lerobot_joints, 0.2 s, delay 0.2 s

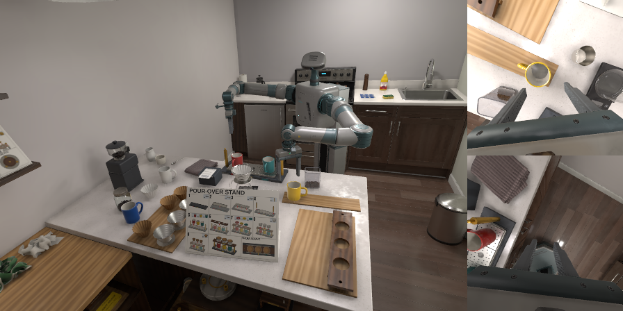R joints 99 45 -92 103 -83 92 86, 601 -247 200, 0 0 -100, -46 -89 0, 44. L joints 83 68 -81 109 89 -94 -58, 540 429 137, 0 -1 -100, 99 -15 0, 100. Torso joints 788. Base. Camera 1239 1510 923, -30 -84 -45, -92 38 -10
{"right_j1.pos": 98.9, "right_j2.pos": 44.8, "right_j3.pos": -92.2, "right_j4.pos": 103.4, "right_j5.pos": -83.1, "right_j6.pos": 92.3, "right_j7.pos": 86.2, "right_grip.pos": 35, "left_j1.pos": 83.5, "left_j2.pos": 67.9, "left_j3.pos": -80.7, "left_j4.pos": 108.8, "left_j5.pos": 89.0, "left_j6.pos": -93.6, "left_j7.pos": -58.0, "left_grip.pos": 78, "t1.pos": 787.6, "forward.pos": 0.0, "left.pos": 0.0, "turn_left.pos": 0.0}

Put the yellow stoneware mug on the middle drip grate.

{"right_j1.pos": 98.9, "right_j2.pos": 44.8, "right_j3.pos": -92.2, "right_j4.pos": 103.3, "right_j5.pos": -83.1, "right_j6.pos": 92.4, "right_j7.pos": 86.2, "right_grip.pos": 35, "left_j1.pos": 81.8, "left_j2.pos": 71.5, "left_j3.pos": -80.7, "left_j4.pos": 108.3, "left_j5.pos": 87.8, "left_j6.pos": -92.2, "left_j7.pos": -57.0, "left_grip.pos": 80, "t1.pos": 787.7, "forward.pos": -0.1, "left.pos": 0.1, "turn_left.pos": 0.0}
